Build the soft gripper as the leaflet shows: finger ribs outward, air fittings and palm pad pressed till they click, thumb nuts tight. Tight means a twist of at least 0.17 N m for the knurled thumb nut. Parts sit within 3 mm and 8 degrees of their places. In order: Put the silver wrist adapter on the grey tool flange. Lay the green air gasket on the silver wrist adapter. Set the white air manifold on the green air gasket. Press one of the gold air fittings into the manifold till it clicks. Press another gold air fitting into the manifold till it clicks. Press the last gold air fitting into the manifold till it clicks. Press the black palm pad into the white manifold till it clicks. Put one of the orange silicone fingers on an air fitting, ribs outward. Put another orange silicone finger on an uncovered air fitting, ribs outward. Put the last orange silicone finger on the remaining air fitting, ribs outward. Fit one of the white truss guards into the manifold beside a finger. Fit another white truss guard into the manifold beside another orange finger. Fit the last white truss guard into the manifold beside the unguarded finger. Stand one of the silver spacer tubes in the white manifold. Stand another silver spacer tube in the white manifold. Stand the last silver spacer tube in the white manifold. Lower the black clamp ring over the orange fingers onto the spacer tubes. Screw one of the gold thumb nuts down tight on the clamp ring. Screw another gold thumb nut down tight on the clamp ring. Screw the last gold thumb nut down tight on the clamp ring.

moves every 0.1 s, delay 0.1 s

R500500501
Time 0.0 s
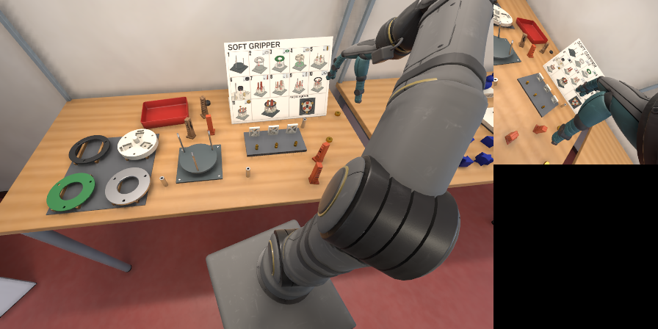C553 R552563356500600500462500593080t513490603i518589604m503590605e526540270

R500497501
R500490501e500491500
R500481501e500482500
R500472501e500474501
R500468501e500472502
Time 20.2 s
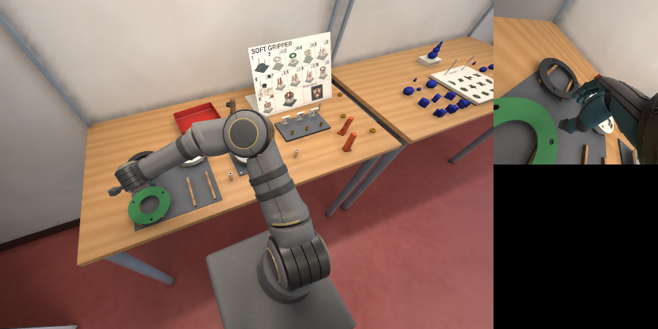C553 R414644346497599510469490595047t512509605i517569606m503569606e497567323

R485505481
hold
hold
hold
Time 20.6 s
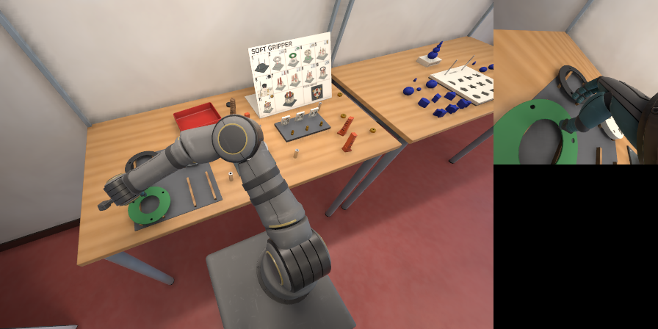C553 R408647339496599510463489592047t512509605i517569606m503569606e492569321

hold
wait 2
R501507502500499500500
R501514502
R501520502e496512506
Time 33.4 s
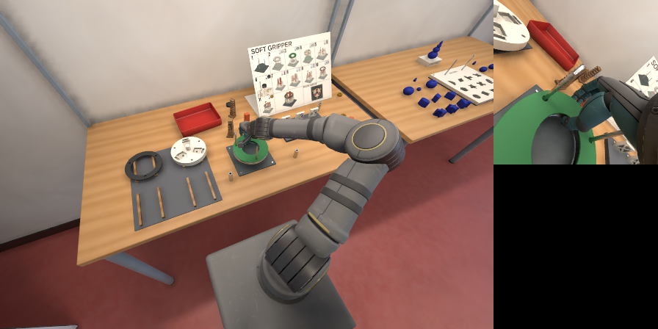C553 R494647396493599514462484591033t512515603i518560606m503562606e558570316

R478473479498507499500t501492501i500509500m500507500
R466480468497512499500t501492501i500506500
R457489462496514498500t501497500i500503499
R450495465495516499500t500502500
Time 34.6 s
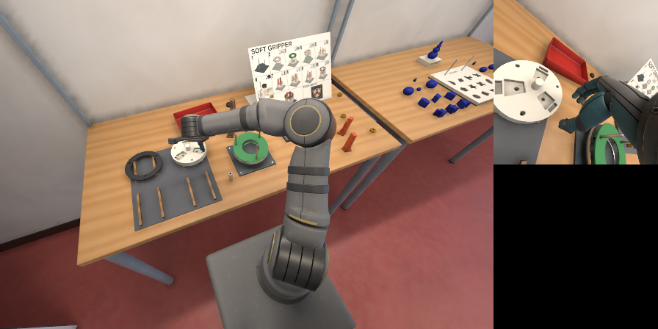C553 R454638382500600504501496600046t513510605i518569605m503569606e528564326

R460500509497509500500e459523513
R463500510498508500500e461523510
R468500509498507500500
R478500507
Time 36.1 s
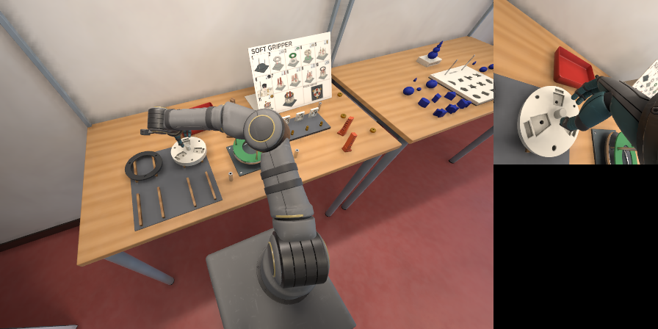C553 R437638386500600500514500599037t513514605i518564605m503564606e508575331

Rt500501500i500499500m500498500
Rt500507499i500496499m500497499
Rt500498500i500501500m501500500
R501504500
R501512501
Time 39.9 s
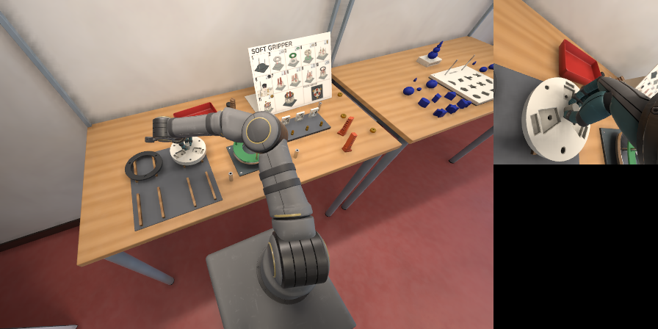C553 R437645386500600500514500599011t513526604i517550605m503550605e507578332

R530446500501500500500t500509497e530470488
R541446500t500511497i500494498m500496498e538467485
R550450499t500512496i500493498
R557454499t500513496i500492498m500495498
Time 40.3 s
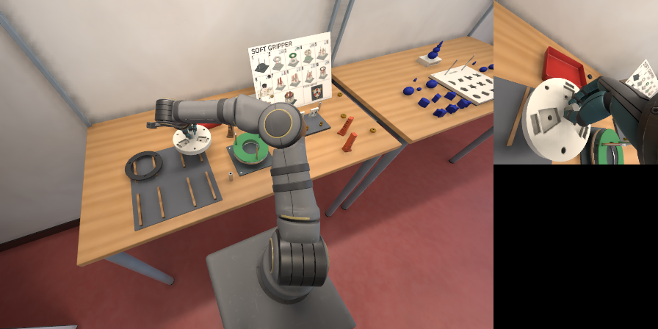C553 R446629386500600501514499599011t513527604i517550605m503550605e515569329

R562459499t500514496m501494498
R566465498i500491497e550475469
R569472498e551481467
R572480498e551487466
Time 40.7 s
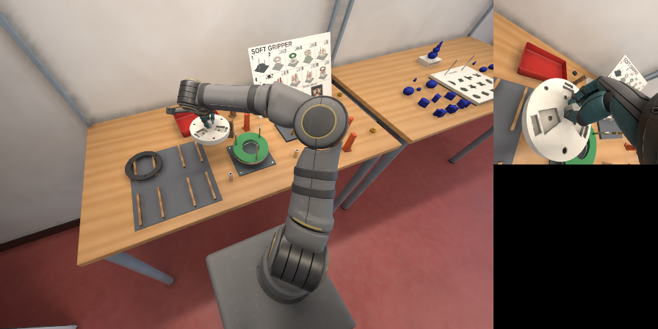C553 R466616386500600501514499599010t513527604i518550605m504550606e530559321

R573489499e549491466
R573497499e546497466
R565506499e540501471
R551515499
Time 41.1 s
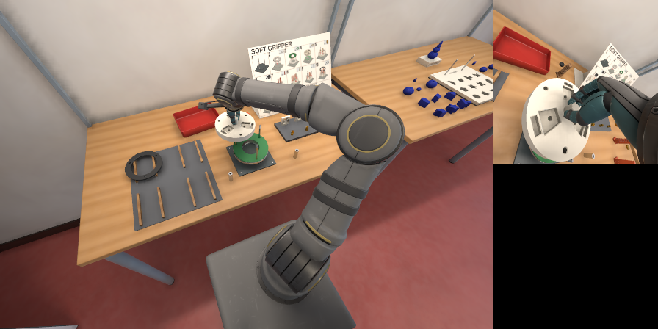C553 R489613385500600501513499599010t513527604i518549605m504550606e546556310

R533517499
hold
R506506500
hold
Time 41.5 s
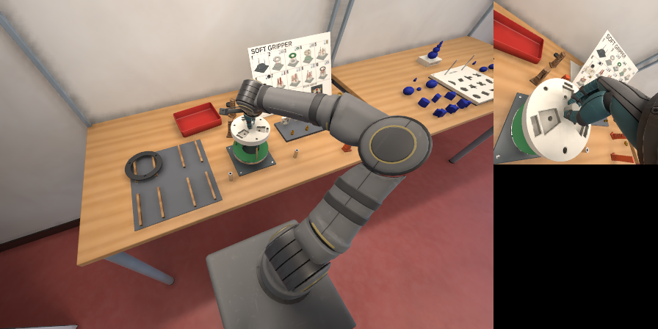C553 R499617385500600501513499599010t513527604i518549605m504550606e554557304

hold
hold
hold
Rt501513495m500493496
hold
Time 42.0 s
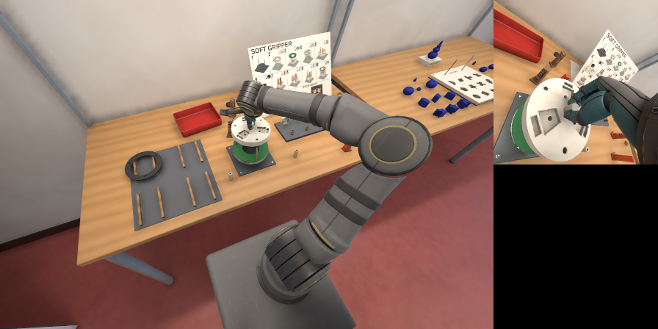C553 R500618385500600500514500599010t513527604i518549605m504550606e554557304

hold
hold
hold
R500502500500498499500
R500506501500496497500
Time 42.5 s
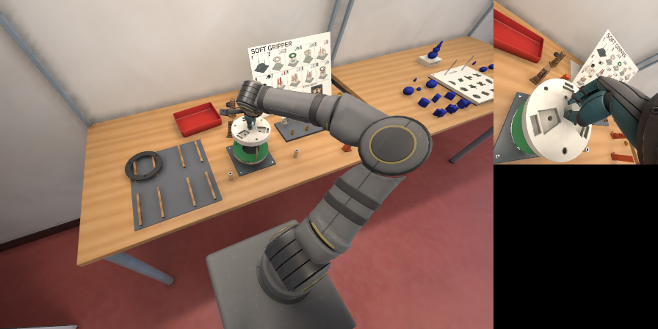C553 R500618385500600500514500599010t513527604i518549605m503550605e554557305

R500508501
R500509501500497498500
R500509500
R500510500
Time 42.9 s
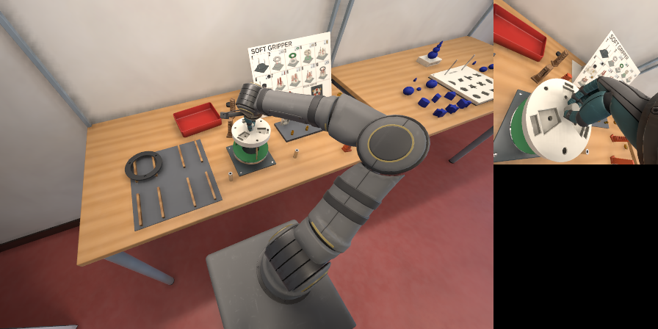C553 R500620385503600500510499599010t513527604i518549605m503550605e554557305

R500515500
R500520500
R500524500e500505508
R500526500e500506509
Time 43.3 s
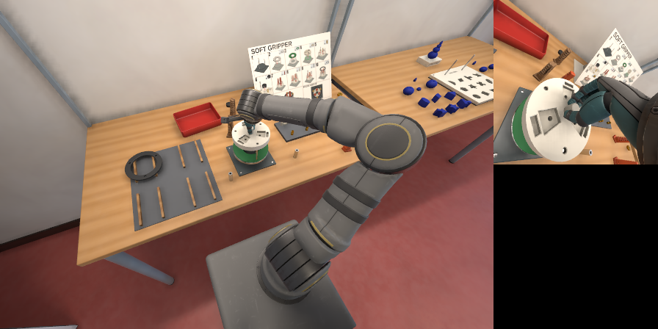C553 R500626385503600500509499600010t513527604i518549605m503550605e554558307

R500527500e500507510
R500527500e499507510
R500525501e499507509
R500521500e499506508
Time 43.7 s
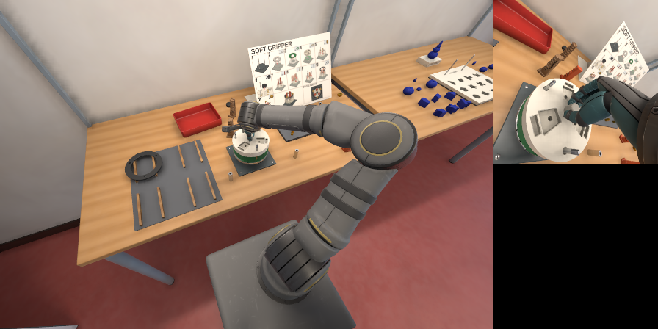C553 R500633385503600500509499600010t513527604i518549605m503550605e554560309

R500517500
R500512500
hold
hold
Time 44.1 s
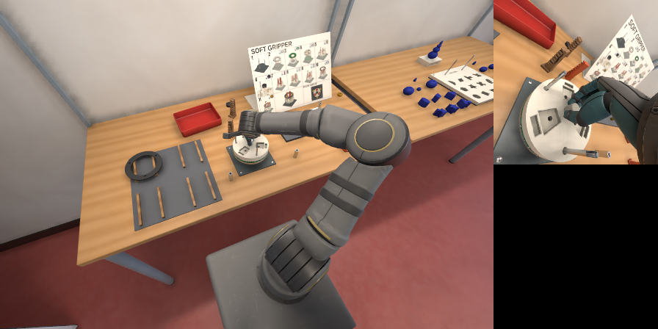C553 R499640385503600500509499600010t513527604i518549605m503550605e554561312

hold
R500500500
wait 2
Rt501510497i499494498m500495498
Rt500503499i500498499m500498499
Rt500499500i500501500m500501500
Rt500499500i500501500m500501500
Rt500498500i500502500m500502500
Rt500498500i500502500m500502500
Rt500494500i500508500m500507500
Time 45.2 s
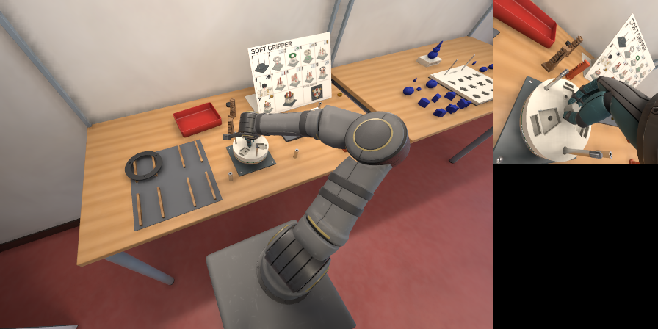C553 R500640385503600500509499600014t513524604i519551605m503552605e554562312

Ri500508500m500507500
hold
Ri499503500
Rt499500500
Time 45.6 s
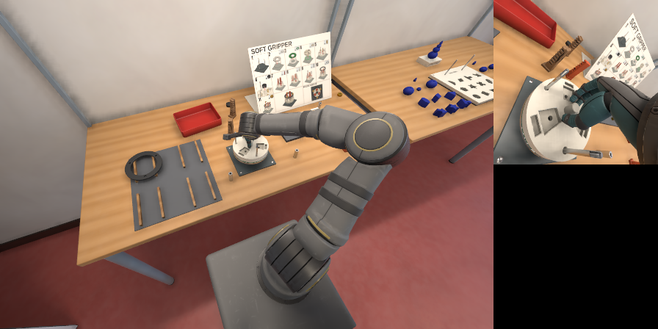C553 R500640385503600500509499600027t513519604i518559605m503559605e554562312

hold
R501497501
R501488500
R501475501
R502462501
R504453503e504490483
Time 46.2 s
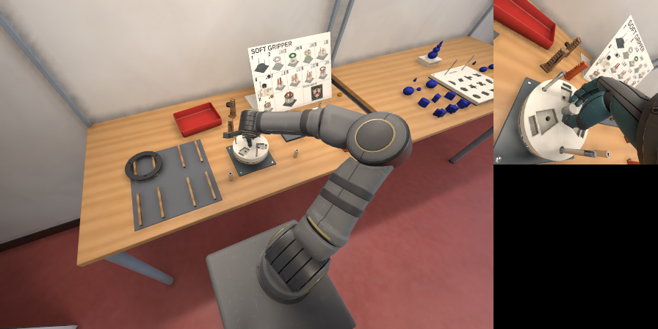C553 R500637385503600501510499600027t512519604i518559605m503559605e554560311

R516453510e509495484
R528461517500501501500e514502488
R541483525e517509494
R549506529e519516501
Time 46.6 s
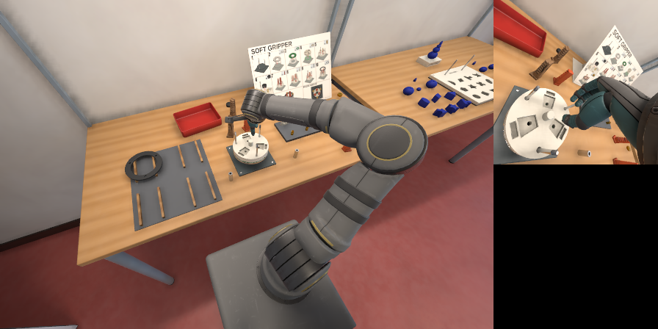C553 R504623387502600501510499600027t512519604i518559605m503559605e556558306

R552522531500501501500e519521506
R550529530e517523508
R547530528e515523509
R544529526500501500500e513523509
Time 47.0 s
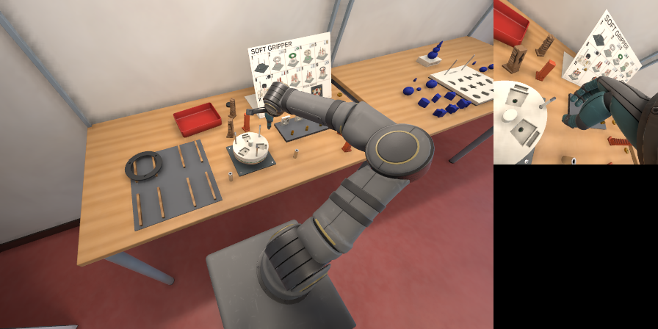C553 R519627396501600500511500599027t512519604i518559605m503559605e562564306

R541527524e512522509
R538526523500501500500e510522509
R536525522500501501500e509522509
R534523521e508522509
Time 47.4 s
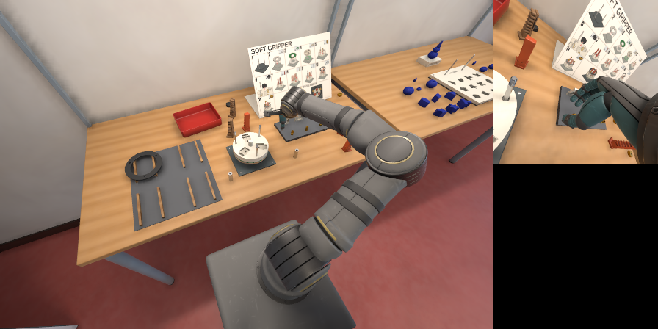C553 R533636404501600500511500599027t512519604i518559605m503559605e566571309

R532521519e507521508
R528518516
R519513511
R510507506
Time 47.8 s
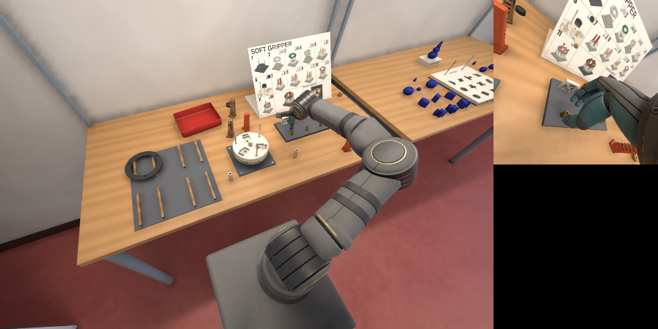C553 R543643411500600500512500599027t512519604i518559605m503559605e568578312

hold
hold
hold
hold
hold
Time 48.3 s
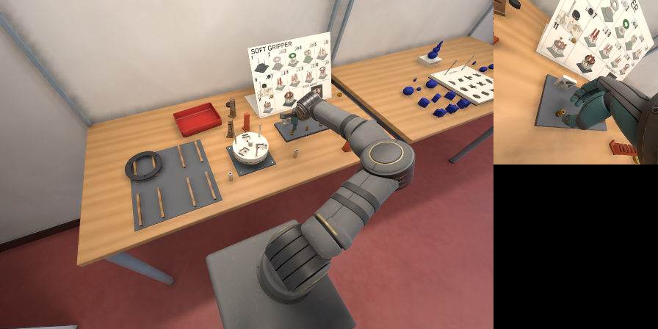C553 R546645412500600500512500599027t512519604i518559605m503559605e568580313

hold
hold
R499499500
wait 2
R500510501500501500500
R500520501t501510498i500494499m500497499
R500526501t500501500i500499500m500498500
R500523500t501507499i500496499m500497499
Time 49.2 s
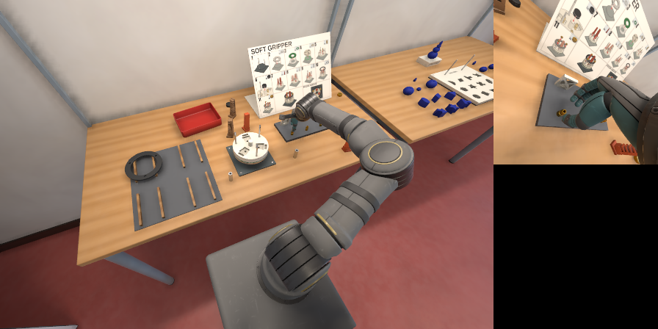C553 R546647412500600500513500599025t513521604i518559605m503559605e568581314

R499515500t502518494i500488496m500493498
Rt500501500i500499500m500499500
Rt501509498i500494499m500496500
Rt499488504i500507503m500503502
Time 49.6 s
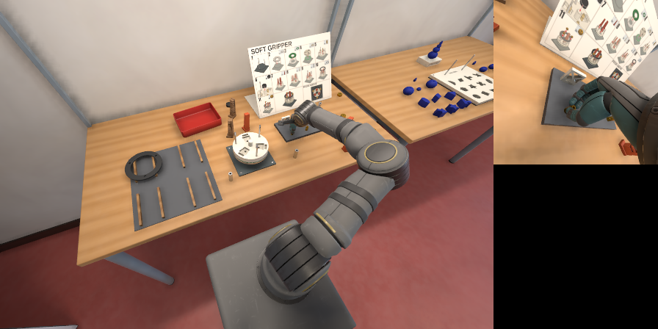C553 R546653412500600500513500599005t514534601i518550603m503553604e568582315

hold
Rm500503501
Rt499501500i500498500m500498500
Rt500506500i500494500m500495500
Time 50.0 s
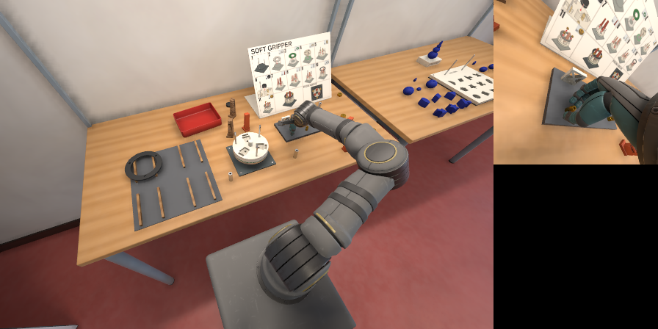C553 R546653412500600500513500599020t513523605i518556606m503556605e568582315

hold
Rt500505500i500494500m500495500
Rt500505500i500494500m500495500
Rt500504500i500494500m500495500
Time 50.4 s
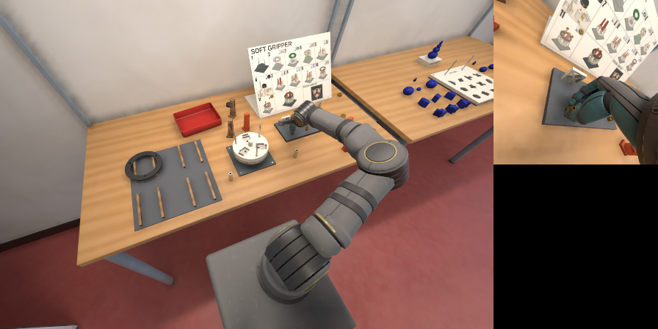C553 R546653412500600500513500599009t513529605i518550606m503551605e568582315

Rt500499500i500493500m500499500
Rt500505498i500496498m500498498
Rt501510496i499495497m501497498
Rt501512496
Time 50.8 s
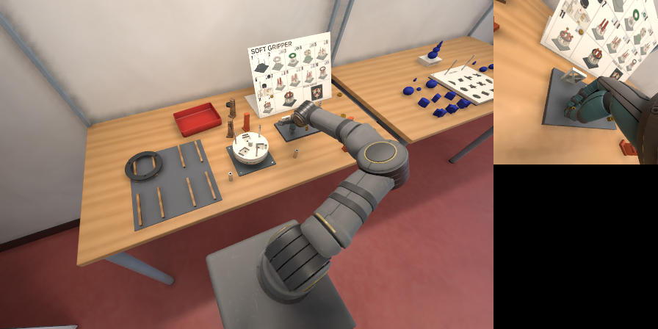C553 R546653412500600500513500599005t513529605i518545606m503549606e568582315

hold
Rt500509497m500496498
Rm500495498
hold
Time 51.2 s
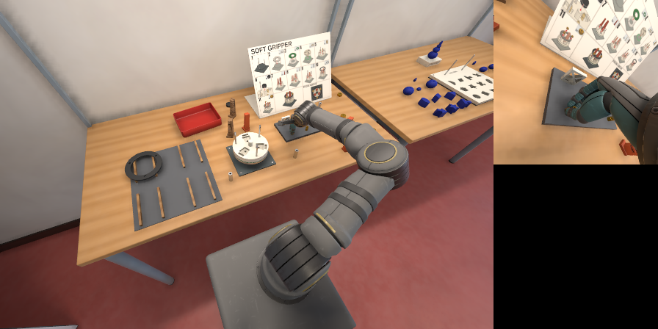C553 R546653412500600500513500599003t513532604i517546605m503549605e568582315

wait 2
R500498500
R500489500e502499497
R499478499
R493466495500503500500
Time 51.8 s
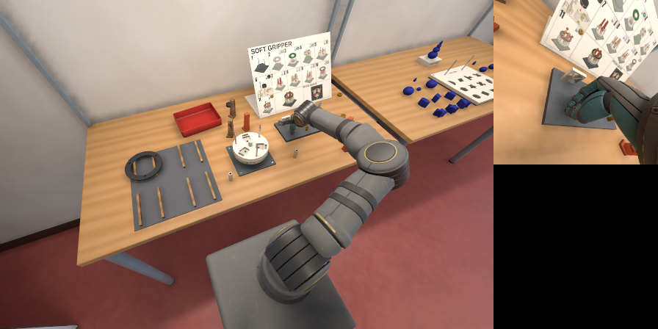C553 R546652412500600500513500599003t513532604i517546605m503549605e568582315

R484459488500506500500
R472456480500511500500
R464456473500514500500e484462487
R456460468500517500500e479462487
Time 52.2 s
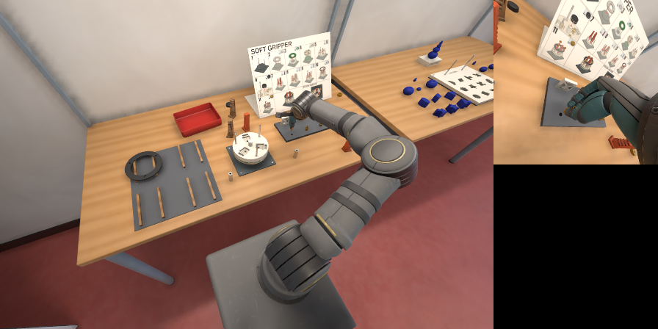C553 R542641409500600500518500598003t513532604i517546605m503549605e567575312

R452465464499519500500t500510497i500494498m500494498e476464489
R448476461499521500500t501511496m500494497e471467493
R446486460499522500500t501512496i500493498m500493497e469472498
R445500459499522500500m501493497e468479505
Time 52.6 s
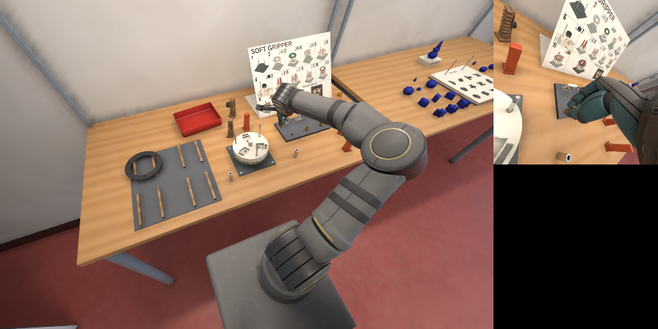C553 R527629399500600501537500593002t513532604i518545605m503549606e559563308

R448510462500521500500e468486511
R459520470500516500500m501492497e474494515
R473526480500511500500t500510496i499497498e482501516
R486522489t500509497i499498499m501493497
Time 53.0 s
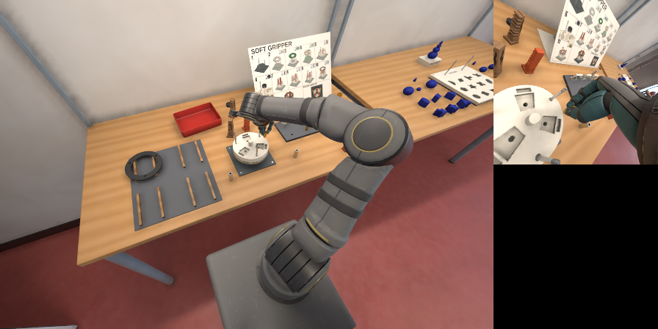C553 R511630386500600501558500582001t513533604i518543605m503549606e550557310

Rt499508498
R498505498499501500500
hold
hold
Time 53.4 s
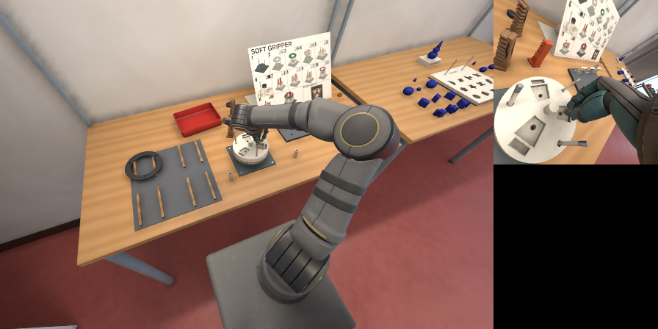C553 R507636383500600500562500579002t513532604i517544605m504549606e547558313

R500500501
hold
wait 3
Ri500499500
hold
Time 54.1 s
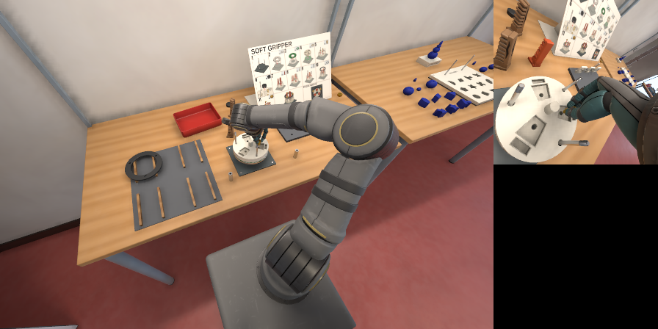C553 R507636384500600500562500579002t513532605i517544605m504549606e547558313

hold
R500504501498500497500
R499508502496500494500
R499511502496500494500
